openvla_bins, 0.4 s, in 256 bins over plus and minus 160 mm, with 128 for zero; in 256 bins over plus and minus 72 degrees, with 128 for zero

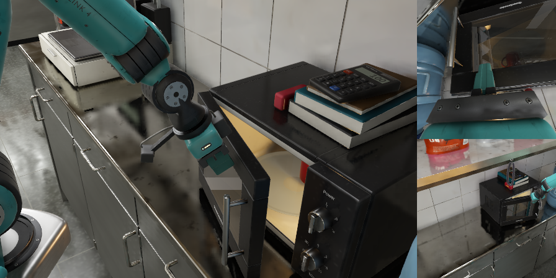R 24 45 727, 47 66 58, -27 -52 81, 0. Camera 682, 0 -84 -54

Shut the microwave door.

169 132 123 128 114 118 0
